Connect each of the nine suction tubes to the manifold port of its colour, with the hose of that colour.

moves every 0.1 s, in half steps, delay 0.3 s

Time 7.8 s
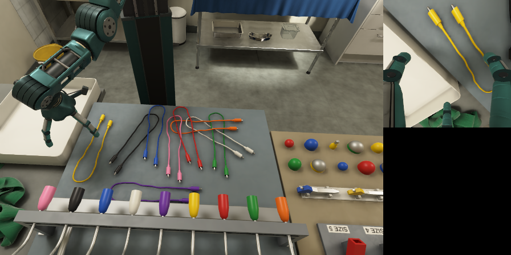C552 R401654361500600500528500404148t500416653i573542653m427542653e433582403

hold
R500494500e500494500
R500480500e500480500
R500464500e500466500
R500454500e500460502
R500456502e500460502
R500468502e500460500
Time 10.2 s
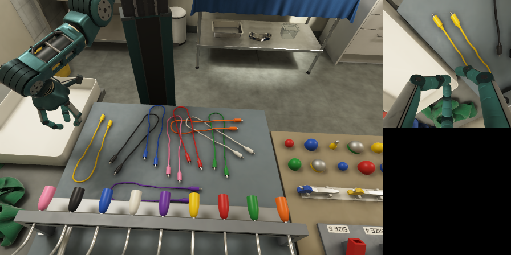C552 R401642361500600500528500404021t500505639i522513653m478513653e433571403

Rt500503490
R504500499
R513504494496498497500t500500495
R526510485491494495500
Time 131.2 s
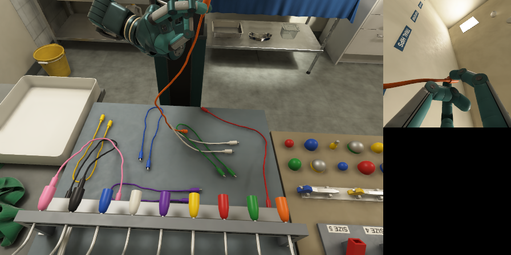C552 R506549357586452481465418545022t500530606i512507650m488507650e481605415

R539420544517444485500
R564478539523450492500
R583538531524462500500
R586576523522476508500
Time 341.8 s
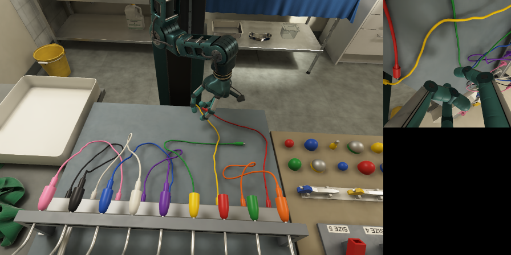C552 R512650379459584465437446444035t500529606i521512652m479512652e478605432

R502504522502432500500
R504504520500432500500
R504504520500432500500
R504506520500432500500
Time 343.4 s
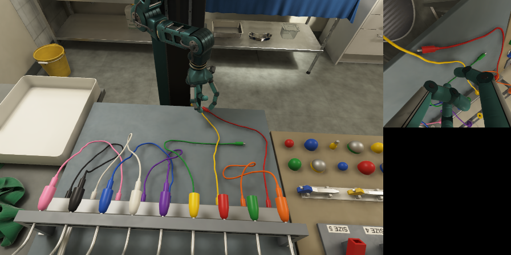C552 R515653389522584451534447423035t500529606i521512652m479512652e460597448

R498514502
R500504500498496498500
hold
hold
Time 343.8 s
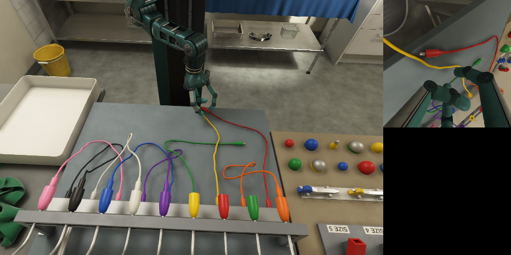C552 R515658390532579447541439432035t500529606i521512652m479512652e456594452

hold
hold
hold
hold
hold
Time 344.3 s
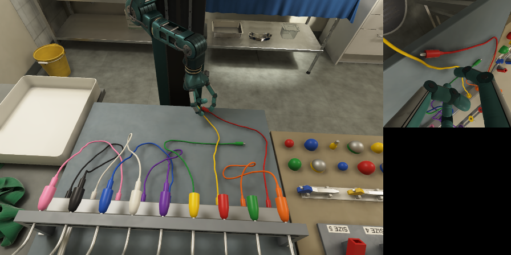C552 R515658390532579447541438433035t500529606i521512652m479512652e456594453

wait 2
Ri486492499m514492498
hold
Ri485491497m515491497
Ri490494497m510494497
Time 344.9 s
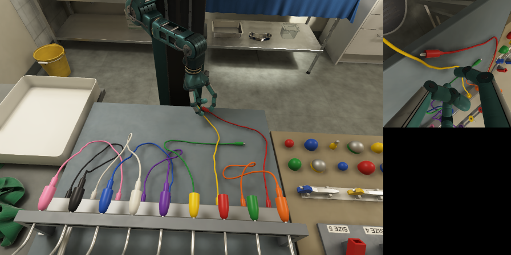C552 R515658390532579447541438433035t500529606i521512652m479512652e456594452

hold
hold
hold
hold
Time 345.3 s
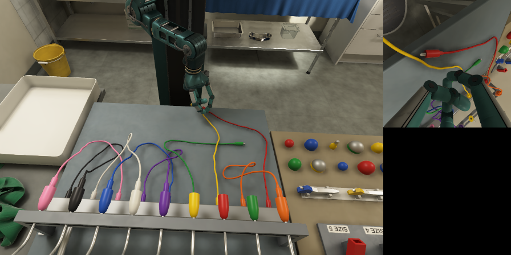C552 R515658390532579447541438433013t500529606i507504651m493504651e456594452

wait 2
Ri513508501m486508502
hold
Ri512507501
hold
Rm498501500
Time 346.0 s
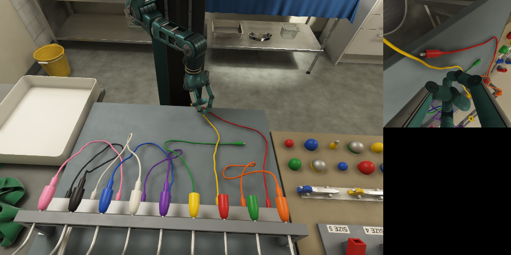C552 R515658390532579447541438433015t500529606i508505651m492505651e456594452

hold
hold
hold
hold
B496500500
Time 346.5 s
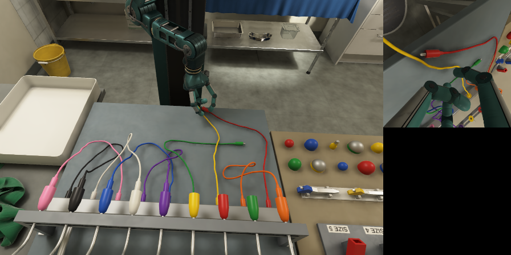C552 R515658390532579447541438433034t500529606i520511652m480512653e456594452

B484500500
B468500500
R499496508 B456500500
B454500500
R499498508 B460500500
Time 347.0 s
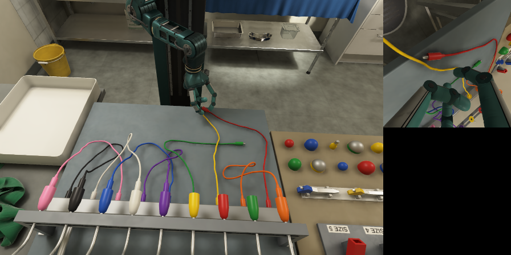C552 R515658393532579448541439433034t500529606i520511652m480512653e456594455

B473500500
B489500500
hold
hold
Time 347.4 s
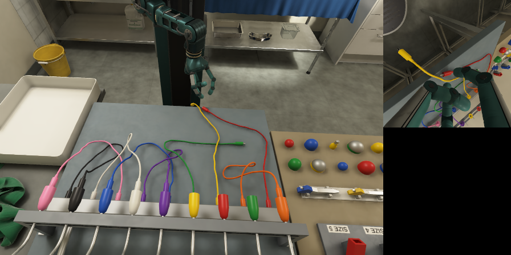C552 R516657414532578447541438433034t500529606i520511652m480512653e456594474

hold
hold
hold
hold
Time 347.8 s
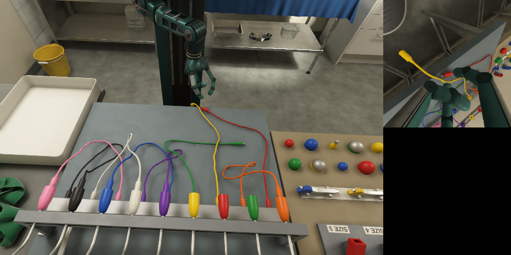C552 R516658412532579448541438433034t500529606i520511652m480512653e457594477

hold
hold
hold
R521498492502500502500
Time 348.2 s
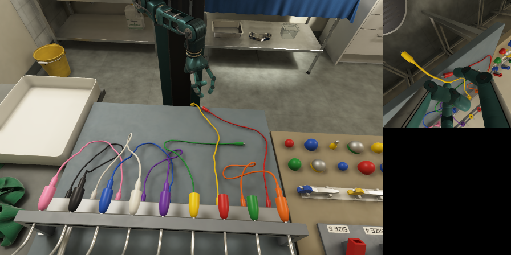C552 R516658414532578447541438433034t500529606i520511652m480512653e457594477

R541498480507500505500
R556500461512498508500
R557500447514498508500
R535502437514500508500
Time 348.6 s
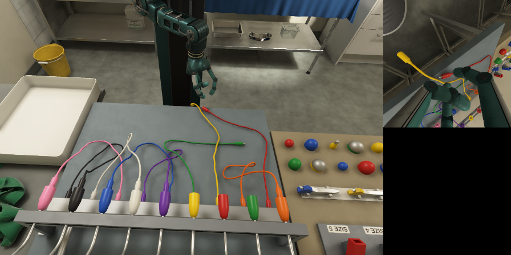C552 R519658412532580448541439432034t500529606i520511652m480512653e458595475

R504506434511502506500
R469510443507504505500
R445512455503504504500
R439512468500504502500
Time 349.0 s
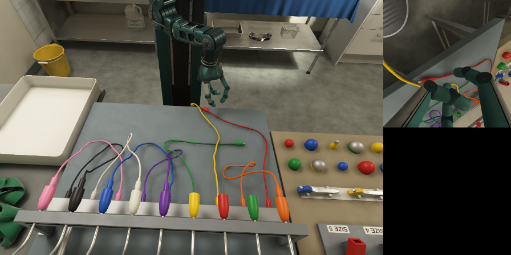C552 R528658400527586456545449427034t500529606i520511652m480512653e473603463

R449510477
R472506489500502500500
hold
hold
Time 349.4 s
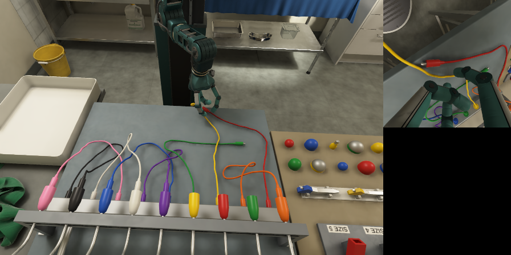C552 R517661392525587458544451424034t500529606i520511652m480512653e481604461

hold
R502510498500500502500
R503518495
R503520495502500502500
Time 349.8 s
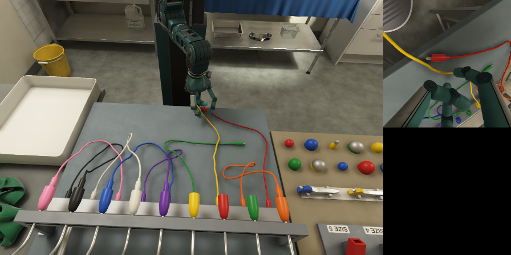C552 R515661391525587458543451424034t500529606i520511652m480512653e482604462

R503520495
R501516496
R502508498
hold
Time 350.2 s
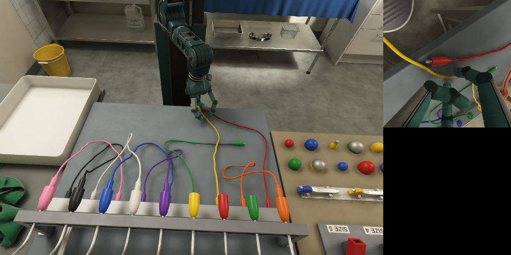C552 R515665390524588459544453424034t500529606i520511652m480512653e483604461

R500500500
hold
hold
Ri485492498m515491497
hold
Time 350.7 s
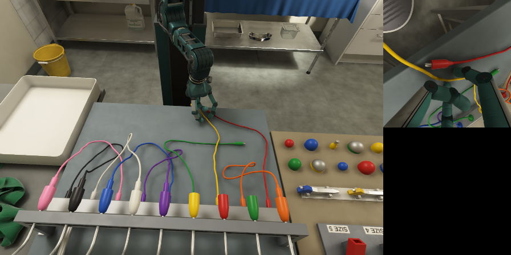C552 R515667389524588459544453424034t500529606i520511652m480512653e483605460

Ri485491496m515492497
Ri484491494m515491494
Ri483490492m512493495
Rm515491491
Rm519489487
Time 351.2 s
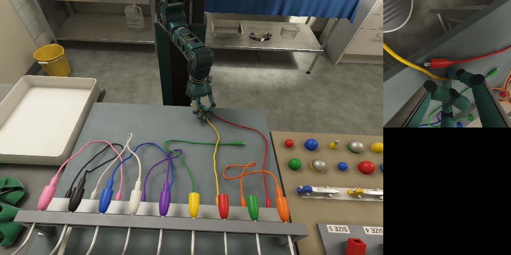C552 R516666389524588459544452424017t500529606i510506652m492505651e483604460

Rm521488484
Rm521488483
Rm521488483
Rm519489485
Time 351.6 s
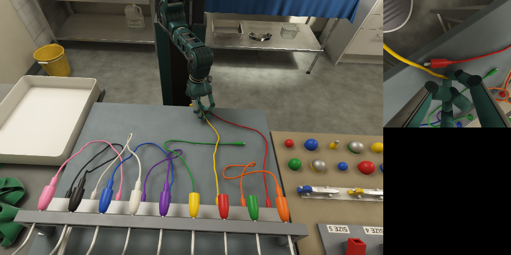C552 R516666389524588459544452424014t500529606i508505653m493504652e483604460

Rm510494493
Rm506496495
R498504500m505497496
R496492501m505497497
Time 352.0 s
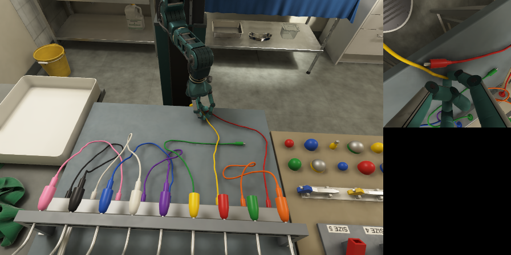C552 R516666389524588459544452424014t500529606i508504652m494504652e483604460

R494476499500498500500m505497497
R491454494495492497500m505497497
R486438490493486495500
R481434485491480496500
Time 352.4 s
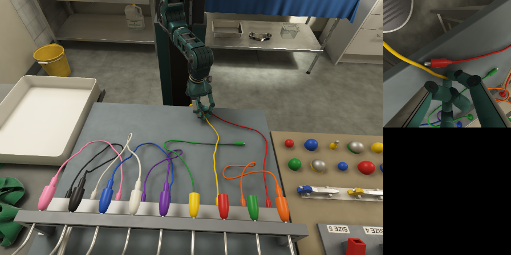C552 R515665389524588459544453424014t500529606i507504652m493504651e483605460

R478440482491474494500t500500499
R475458476491468494500
R473478474495464497500t500500501
R475492474498464500500
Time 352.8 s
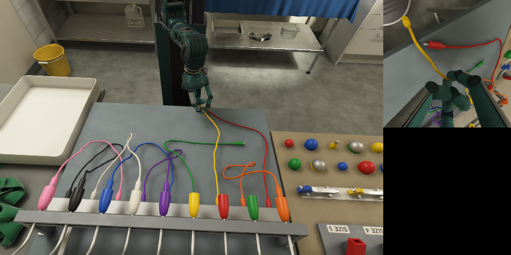C552 R513653387531585458550448431014t500529606i507504652m493504652e484604462

R475502476501464504500t500500501
R476504478503464506500
R478504478505464507500
R478508478503464508500
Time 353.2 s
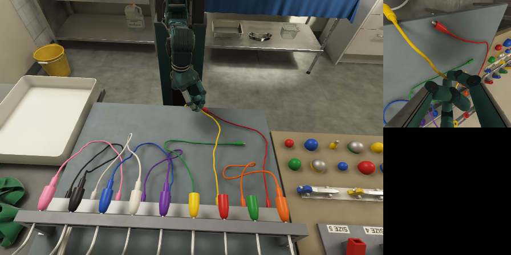C552 R507647382544583464564444448014t500529606i507504652m493504652e487605458

R479516475503464508500
R479534475504468509500
R482552477501476508500t500500499
R487564486501486506500
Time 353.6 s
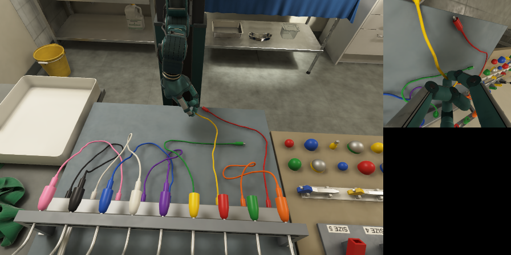C552 R502648378548585479578448466014t500529607i507504652m493504652e488606448

R493564493501494504500
R498546498t500500501
R500526498498500500500
R500510500
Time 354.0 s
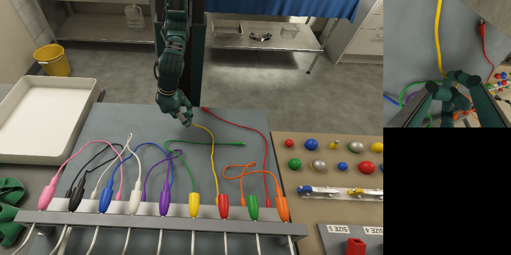C552 R498659373546588490586453480014t500529606i507504652m493504652e488605441

hold
hold
R500500500
R500498500
